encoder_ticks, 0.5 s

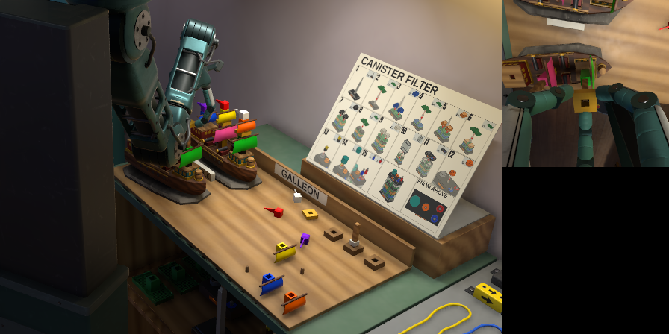R joints -7 27 106 20 -97 157, 534 95 1015, 0 0 -100, -77 -63 0, 31, tips 0 -26 151, 20 12 151, -20 11 151. Torso joints 745. Base. Camera -795 -590 1705, 82 32 -48, 39 -92 6
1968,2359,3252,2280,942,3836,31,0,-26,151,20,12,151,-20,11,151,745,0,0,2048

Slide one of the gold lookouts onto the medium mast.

1967,2313,3198,2278,1036,3800,17,0,-19,149,13,7,148,-13,7,148,745,0,0,2048
